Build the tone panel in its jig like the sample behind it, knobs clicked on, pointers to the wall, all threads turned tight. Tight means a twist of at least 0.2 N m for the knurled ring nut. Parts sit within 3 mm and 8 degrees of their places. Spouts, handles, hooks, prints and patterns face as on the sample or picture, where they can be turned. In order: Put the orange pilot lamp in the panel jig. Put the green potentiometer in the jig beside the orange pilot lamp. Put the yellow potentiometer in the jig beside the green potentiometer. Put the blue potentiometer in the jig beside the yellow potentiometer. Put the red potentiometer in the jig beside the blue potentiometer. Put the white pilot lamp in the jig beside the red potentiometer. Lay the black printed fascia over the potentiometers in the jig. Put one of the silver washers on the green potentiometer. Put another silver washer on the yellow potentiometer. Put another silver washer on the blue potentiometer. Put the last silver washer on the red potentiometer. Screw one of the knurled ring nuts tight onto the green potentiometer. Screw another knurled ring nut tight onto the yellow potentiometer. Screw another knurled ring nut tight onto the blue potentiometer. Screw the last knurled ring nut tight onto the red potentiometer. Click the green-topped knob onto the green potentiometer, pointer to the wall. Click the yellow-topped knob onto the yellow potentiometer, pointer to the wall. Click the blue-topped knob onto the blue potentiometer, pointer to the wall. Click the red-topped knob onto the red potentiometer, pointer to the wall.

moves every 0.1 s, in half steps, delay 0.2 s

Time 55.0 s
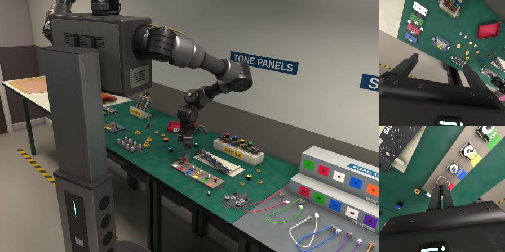C522 R504677589500600500511500401007e557575580 L393565724500600500589500454110e350489679

R500520500500498500500
R498528499
R500530500
R498526499
R500518500
R500512500
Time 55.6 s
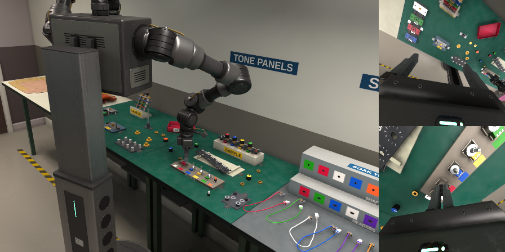C522 R504682589500600500512500401007e556578579 L393565724500600500589500454110e350489679

R498510499
hold
hold
R498500499499500502517
hold
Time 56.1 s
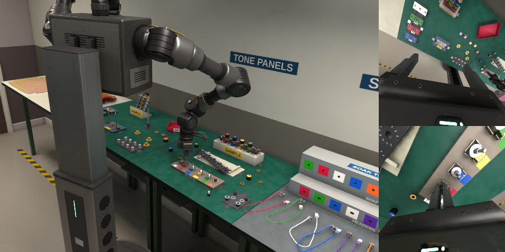C522 R504685589500600500512500401007e555580578 L394565724500600500589500454110e350489679

hold
R500500500
hold
hold
R500486500500504500500
R500472500500510500500
